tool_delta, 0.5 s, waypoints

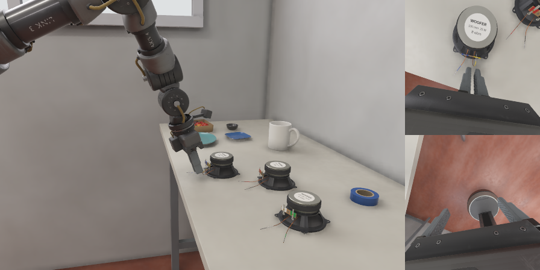R -212 131 164, 0 100 0, -54 0 -84, 110. L -12 323 807, 31 94 12, 37 0 -93, 8. Camera 1192, 0 27 96, 100 -1 0

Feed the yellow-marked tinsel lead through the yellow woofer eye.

R500500500 L503501514501492498501
